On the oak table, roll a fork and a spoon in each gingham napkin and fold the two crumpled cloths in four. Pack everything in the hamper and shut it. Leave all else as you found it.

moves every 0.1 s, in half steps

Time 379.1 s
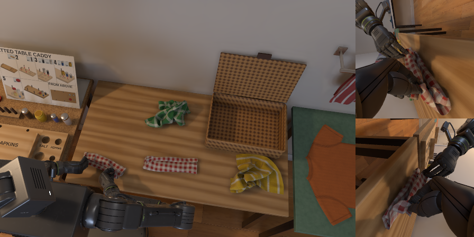C563 R427839344526564573406499535000t511535605i519543606m502540606r490538602l477540592e510793291 L393839358530563571407502538000t512465606i519458605m505458607r489462602l477460592e291780333

R495536480520500491500 L493536482520500493500
R495530486516500493500 L493530486516500495500
R498520490510500496500 L496520490
hold
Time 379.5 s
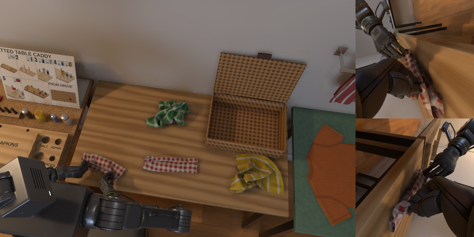C563 R427843342528556578406499535000t511535605i519543606m502540606r490538602l477540592e507797287 L393843357532557576407501538000t512465606i519458605m505458607r489462602l477460592e291786325

L498506498
L500502500502500500500
L500502500
hold
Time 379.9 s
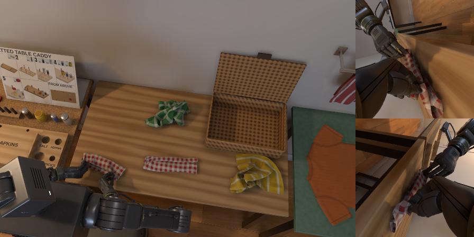C563 R427844342528556578406499535000t511535605i519543606m501541606r490538602l477540592e506797287 L392843357532556577407501538000t512465606i519458605m505458607r489462602l477460592e291786324

hold
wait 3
R502502498502500498500 L500502498
R502506496 L500506496502500498500
R500508494504500498500 L498510496506500498500
